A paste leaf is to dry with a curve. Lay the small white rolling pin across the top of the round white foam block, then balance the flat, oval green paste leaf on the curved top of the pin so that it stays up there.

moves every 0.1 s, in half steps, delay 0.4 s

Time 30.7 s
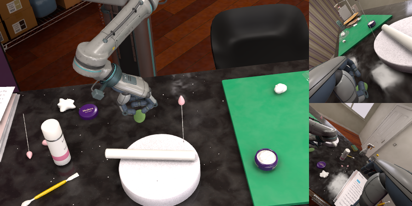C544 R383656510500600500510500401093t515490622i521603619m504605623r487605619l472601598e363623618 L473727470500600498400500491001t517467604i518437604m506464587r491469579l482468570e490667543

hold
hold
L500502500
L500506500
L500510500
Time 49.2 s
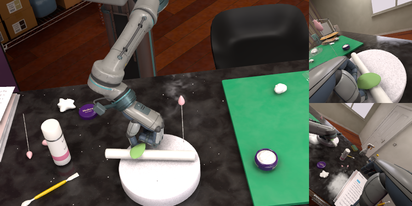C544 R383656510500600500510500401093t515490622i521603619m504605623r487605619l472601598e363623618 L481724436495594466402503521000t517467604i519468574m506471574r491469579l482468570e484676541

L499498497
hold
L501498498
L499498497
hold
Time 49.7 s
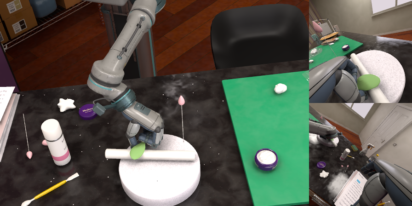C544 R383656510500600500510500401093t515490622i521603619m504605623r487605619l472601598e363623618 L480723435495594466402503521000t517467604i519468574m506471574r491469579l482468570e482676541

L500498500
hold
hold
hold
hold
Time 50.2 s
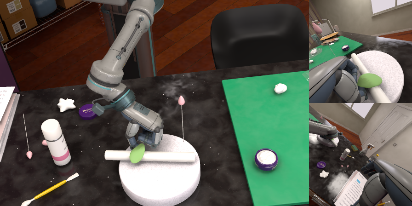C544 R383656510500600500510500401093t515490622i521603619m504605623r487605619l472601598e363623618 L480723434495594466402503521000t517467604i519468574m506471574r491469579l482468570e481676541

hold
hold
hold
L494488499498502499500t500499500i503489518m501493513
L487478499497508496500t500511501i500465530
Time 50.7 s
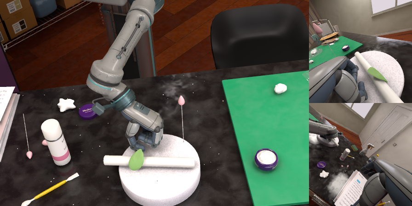C544 R383656510500600500510500401093t515490622i521603619m504605623r487605619l472601598e363623618 L480723434495594466402503521000t517467604i519468574m506471574r491469579l482468570e481676541

L487476500496518489500t500519504i497457530
L488480501494528484500t499517504
L493484501494532484500t499510502i496478506
L493486501493532486500t499504501e555490510
L491486500494534484500t499501499i498494501
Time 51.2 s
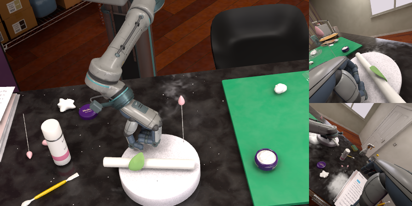C544 R383656510500600500510500401093t515490622i521603619m504605623r487605619l472601598e363623618 L479720434496594465403505525000t517471605i521450597m507465585r491469579l482468570e484673541

L491484500494534484500
L492484498492534483500
L494486499492532483500
L495486497494532484500
L494486495494534484500
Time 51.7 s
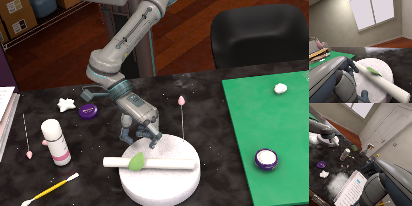C544 R383656510500600500510500401093t515490622i521603619m504605623r487605619l472601598e363623618 L477716434499592461415520549029t516486608i516420608m507464587r491469579l482468571e496670544

L494486493494534484500
L496488494494532484500
L497488492492532483500
L498488490492534485500
L501488489493534486500
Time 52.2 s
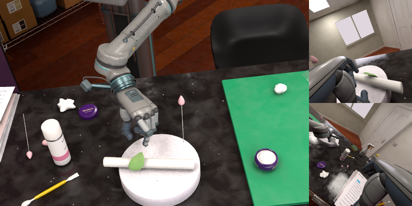C544 R383656510500600500510500401093t515490622i521603619m504605623r487605619l472601598e363623618 L475711433501590455442537573029t516485607i515419608m507464587r491469579l482468571e507668548

L501490489494532484500
L499490488492532483500
L500492487492532483500
L501494483493532486500
L503500479495528487500
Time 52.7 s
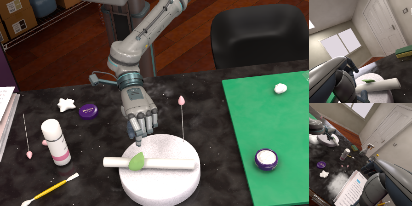C544 R383656510500600500510500401093t515490622i521603619m504605623r487605619l472601598e363623618 L474708431499587450473548584029t516485607i515419608m507464587r491469579l482468571e513669550

L504514482497516492500
L502526490
L502528496
L501522498e501516498
L501512498
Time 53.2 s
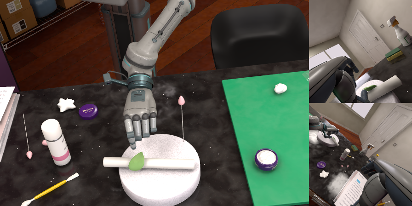C544 R383656510500600500510500401093t515490622i521603619m504605623r487605619l472601598e363623618 L474707426498584446504554584029t515485607i515419608m507464587r491469579l482468571e514671550

L502506501500500500500
L500500500
hold
Lt496497502i504504503
Lt495491501
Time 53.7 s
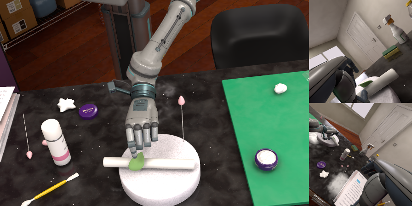C544 R383656510500600500510500401093t515490622i521603619m504605623r487605619l472601598e363623618 L475712425497584446505554584029t515485607i515419608m507464587r491469579l482468571e514674550

Lt495492501i504504503
Lt497494501i503505502
Lt498497501i502505502
Li501505502
Lt498499501i500505502
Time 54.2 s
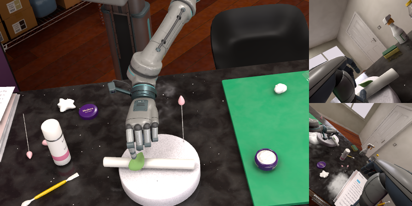C544 R383656510500600500510500401093t515490622i521603619m504605623r487605619l472601598e363623618 L475712425497584446505554584021t511479609i519423611m507464587r491469579l482468571e514674550

Li500505502
Lt499499501i500505502
Lt499499501i500505501
Lt499499501i500505501
Lt499499501i500505501
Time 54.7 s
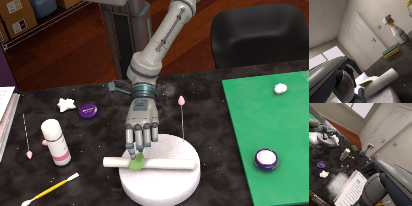C544 R383656510500600500510500401093t515490622i521603619m504605623r487605619l472601598e363623618 L475712425497584446505554584014t508476610i521430614m507464587r491469579l482468571e514674550

Lt499498500i500505500
Lt499498500i500505500
Lt498499502i499504501
L500502500t498501503
L500504500t499502503i500501501
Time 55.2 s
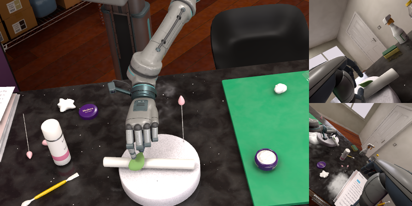C544 R383656510500600500510500401093t515490622i521603619m504605623r487605619l472601598e363623618 L475712425497584446505554584009t507474612i521437616m507464587r491469579l482468571e514674550

L500506500t498503504i500498502
Lt499504504i501497502
L500504500t498504503i500497502
Lt499504503i500496502
Lt499504503
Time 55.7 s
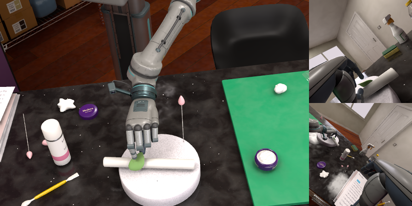C544 R383656510500600500510500401093t515490622i521603619m504605623r487605619l472601598e363623618 L475713425497584446505554584006t505474614i520441617m507464587r491469579l482468571e514674550

Lt499503502i500496502
Li500496502
Li500496501
Li500496501
Li500496501
hold
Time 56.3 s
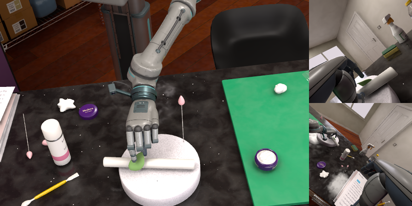C544 R383656510500600500510500401093t515490622i521603619m504605623r487605619l472601598e363623618 L475714425497584446505554584017t502481620i521435621m507464587r491469579l482468571e514674550

Li500497501
Li500497501
hold
hold
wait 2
L500502500500492500500i500499500
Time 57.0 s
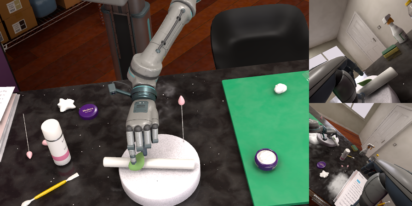C544 R383656510500600500510500401093t515490622i521603619m504605623r487605619l472601598e363623618 L475714425497584446505554584021t502481620i521426623m507464587r491469579l482468571e514674550

L501504498500484500500
L499504497502480501500
L501506498502478501500
L501504498503478499500
L499504497503480499500
L499504497500486500500
L501506498
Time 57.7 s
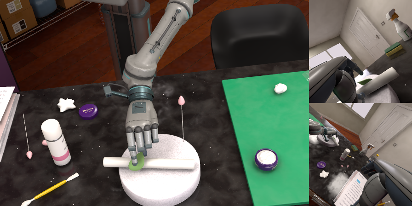C544 R383656510500600500510500401093t515490622i521603619m504605623r487605619l472601598e363623618 L475714425503585447495553584022t502481620i521425623m507464587r491469579l482468571e510674548

L501506498
L501504498
hold
hold
L498500499i500503500
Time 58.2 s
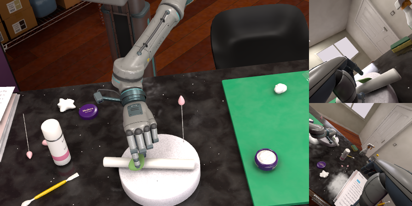C544 R383656510500600500510500401093t515490622i521603619m504605623r487605619l472601598e363623618 L475716424510585448484553583022t502481620i521425623m507464587r491469579l482468571e506673546

Li501502500
hold
Li501502500
Li501502500
hold
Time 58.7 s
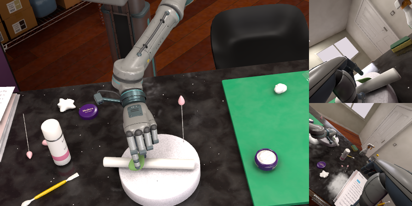C544 R383656510500600500510500401093t515490622i521603619m504605623r487605619l472601598e363623618 L475716424510585448484553583021t502481620i521426623m507464587r491469579l482468571e506674546

Li500502500
Li500502500
hold
Li500502500
Li500502500
hold
Li500502500
hold
Li500502500
hold
Li500502500
Li499502500
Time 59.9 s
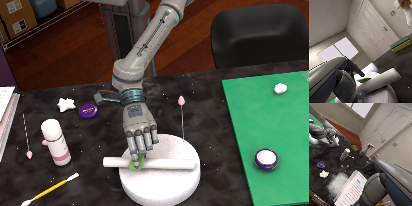C544 R383656510500600500510500401093t515490622i521603619m504605623r487605619l472601598e363623618 L475716424510585448484553583018t502481620i522433623m507464587r491469579l482468571e506674546

Li499503500
Li500503500
Li500503500
Li500503500
Li500503499
Li500503499
hold
Li500502500
hold
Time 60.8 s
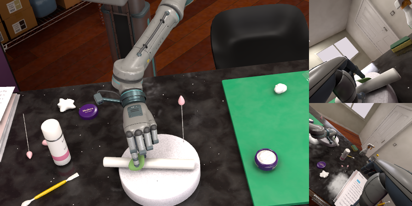C544 R383656510500600500510500401093t515490622i521603619m504605623r487605619l472601598e363623618 L475716424510585448484553583014t502481620i522439622m507464587r491469579l482468571e506674546

Li500502500
hold
Li499502500
hold
hold
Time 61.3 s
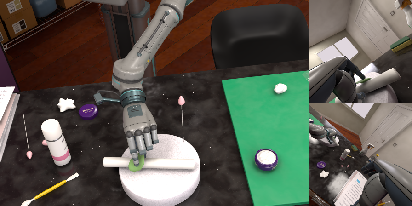C544 R383656510500600500510500401093t515490622i521603619m504605623r487605619l472601598e363623618 L475716424510585448484553583013t502481620i522443622m507464587r491469579l482468571e506674546

hold
hold
L502502501
hold
L500502500
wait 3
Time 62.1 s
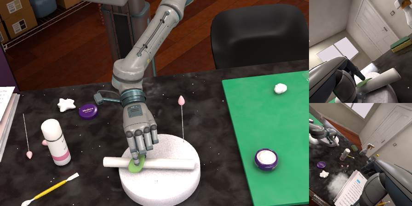C544 R383656510500600500510500401093t515490622i521603619m504605623r487605619l472601598e363623618 L476716424510585448484553583012t502481620i521444621m507464587r491469579l482468571e506674546

hold
L501500503
hold
L501500503
L500498504
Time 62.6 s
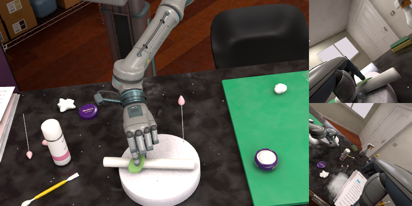C544 R383656510500600500510500401093t515490622i521603619m504605623r487605619l472601598e363623618 L475716424510585448484553583012t502481620i521444621m507464587r491469579l482468571e506674546

hold
L501498503
L498500504
L498500504
L501498503
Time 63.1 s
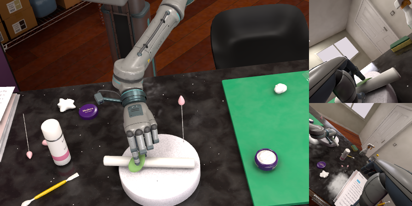C544 R383656510500600500510500401093t515490622i521603619m504605623r487605619l472601598e363623618 L476716425510585448484553583012t502481620i521444621m507464587r491469579l482468571e507673547

hold
L501500503
hold
L500500500
hold
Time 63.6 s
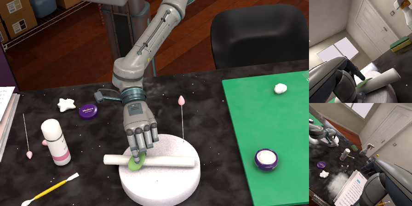C544 R383656510500600500510500401093t515490622i521603619m504605623r487605619l472601598e363623618 L476716425510585448484553583012t502481620i521444621m507464587r491469579l482468571e508673547

hold
L500500500500502500500
L502500501500504500500
L502500501502506501500
L500500500502508501500
L500500500500508500500
L502500501500508500500
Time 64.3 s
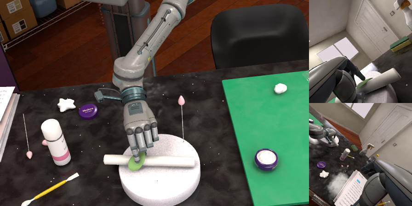C544 R383656510500600500510500401093t515490622i521603619m504605623r487605619l472601598e363623618 L476716426509585448485553584012t502481620i521444621m507464587r491469579l482468571e509673547

L503500499501508498500
L503500499503508499500
L500502500502508501500
L502500501500508500500
L502502501500508500500
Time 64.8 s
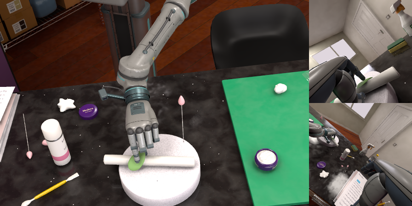C544 R383656510500600500510500401093t515490622i521603619m504605623r487605619l472601598e363623618 L476716426506585448491552585012t502481620i521444621m507464587r491469579l482468571e511673548

L502500501502508501500
L502500501500506500500
L502500501497508501500
L501502503496508500500
L501500503496508500500
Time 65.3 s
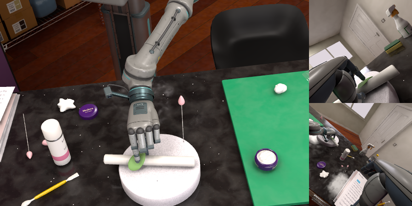C544 R383656510500600500510500401093t515490622i521603619m504605623r487605619l472601598e363623618 L476716426502586449498551586012t502481620i521444621m507464587r491469579l482468571e512673549

L502500501496508500500
L502500501497506501500
L502500501497506501500
L502500501497506501500
L502500501497504501500
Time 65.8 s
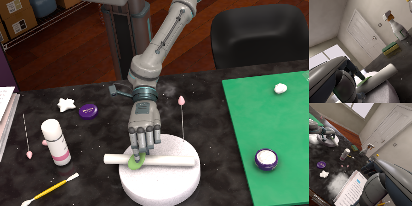C544 R383656510500600500510500401093t515490622i521603619m504605623r487605619l472601598e363623618 L476716426499585447503553585012t502481620i521444621m507464587r491469579l482468571e515674550

L500500500498504499500t500501500
L500500500
hold
hold
L500500500499502502500t500499500
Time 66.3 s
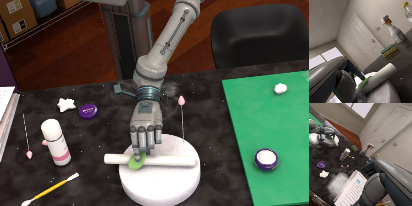C544 R383656510500600500510500401093t515490622i521603619m504605623r487605619l472601598e363623618 L477716426495583445507556583012t502481620i521444621m507464587r491469579l482468571e516675551

L502500501499504502500
L502500501499504502500
L500500500497506501500
L499500502497506501500
L501500503497506501500t500500501
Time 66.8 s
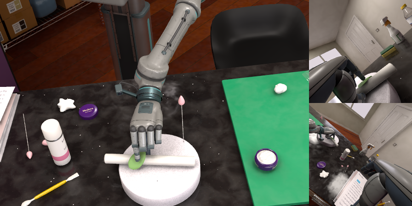C544 R383656510500600500510500401093t515490622i521603619m504605623r487605619l472601598e363623618 L477716426494583444509556582013t502482620i521444621m507464587r491469579l482468571e517675551

L502500501497506501500t500501500
L502500501497506501500
L502500501497506501500
L502502501497506501500t500499500
L502502501498506499500t500499500
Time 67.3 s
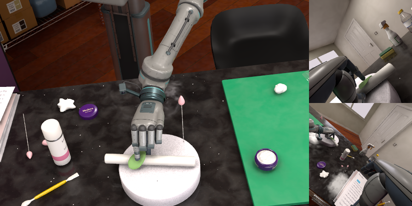C544 R383656510500600500510500401093t515490622i521603619m504605623r487605619l472601598e363623618 L477716427490581443513558580013t502482621i521444621m507464587r491469579l482468571e518676552

L501500503498506499500
L502498501497506501500
L502500501497504501500
L502500501497504501500
hold
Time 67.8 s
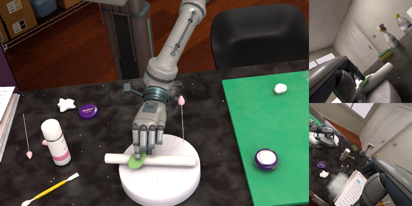C544 R383656510500600500510500401093t515490622i521603619m504605623r487605619l472601598e363623618 L477716427487580442517560578013t502482621i521444621m507464587r491469579l482468571e519677553

L500500500500502500500
hold
hold
hold
hold
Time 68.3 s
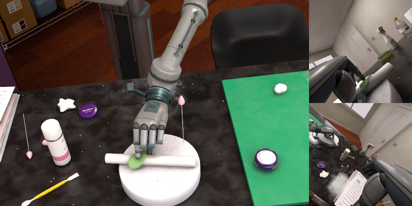C544 R383656510500600500510500401093t515490622i521603619m504605623r487605619l472601598e363623618 L477716427484579441519561577013t502482621i521444621m507464587r491469579l482468571e520678553

L500500500500502500500
L502500501498504499500
L502500501497504501500
L502500501499504502500
L502500501500504500500
L500500500498506499500
L499500502497506501500
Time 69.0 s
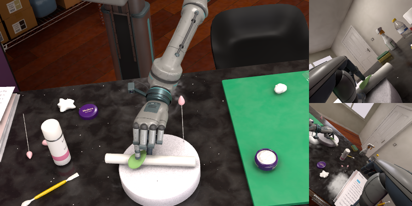C544 R383656510500600500510500401093t515490622i521603619m504605623r487605619l472601598e363623618 L477716427483579441521562576013t502482621i521444621m507464587r491469579l482468571e521678553

hold
L502500501500504500500
L500500500500504500500
hold
L500502500500502500500
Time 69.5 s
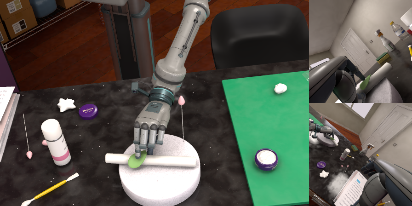C544 R383656510500600500510500401093t515490622i521603619m504605623r487605619l472601598e363623618 L477716428480578441524563574013t502482621i521444621m507464587r491469579l482468571e521678554

hold
hold
Lt500501500
L500500500t500500501
hold
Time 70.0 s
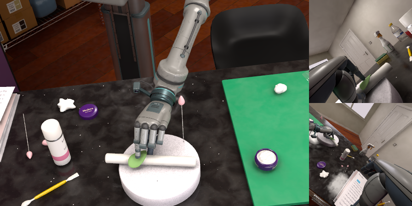C544 R383656510500600500510500401093t515490622i521603619m504605623r487605619l472601598e363623618 L477716428479578441526563573013t502482621i521444621m507464587r491469579l482468571e521677554

Lt500499500
Lt500500499
L500498500t499502500
Lt499502500
Lt500499500
